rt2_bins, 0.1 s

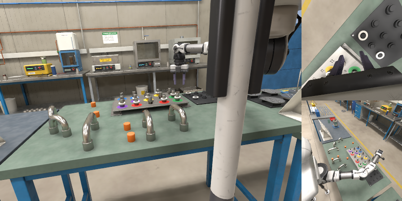R 908 -24 98, 1 1 -100, -52 -85 -1, 48. Base. Camera -144 342 313, 95 -15 -29, -17 -98 -6

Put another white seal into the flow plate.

0 129 115 119 128 128 128 145 128 128 128
